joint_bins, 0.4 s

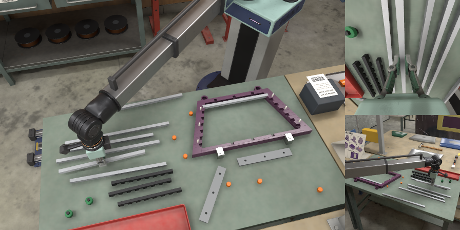R joints -8 88 268 260 0 -88 39, 1027 140 51, 0 0 -100, -51 -86 0, 11. Torso joints 680. Base. Camera 1166 628 965, -40 -40 -82, -70 71 -1

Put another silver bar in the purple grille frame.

128 129 128 128 128 127 128 1 128 128 128 128
